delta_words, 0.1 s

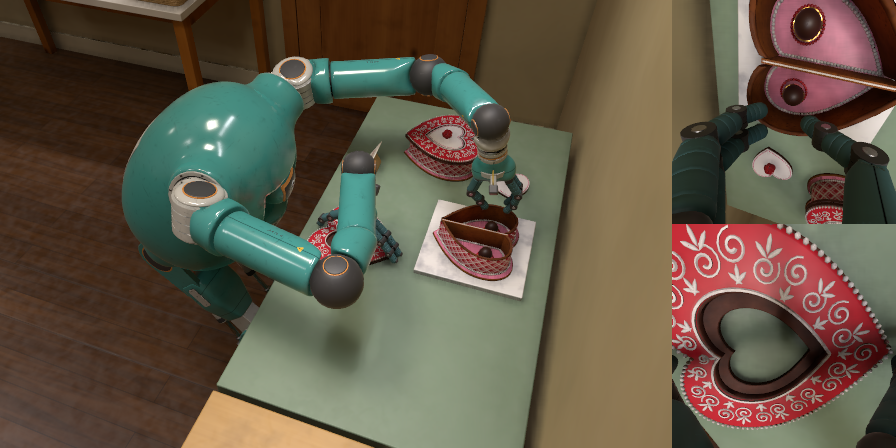R 30 1032 912, -1 100 1, 86 1 -52, 126, tips 0 -101 126, 12 102 129, -12 102 128. L 340 927 930, 22 98 1, -95 21 23, 31, tips 0 25 145, 12 -24 147, -12 -23 146. Base. Camera 1838, -1 73 69, 100 2 0

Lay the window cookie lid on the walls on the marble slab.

R right 0 close 1t500500500i500500500m500500500 L right 10 up 15 away 21 tipnear 2 ccw 12 tipleft 1 open 1t500500500m500500500
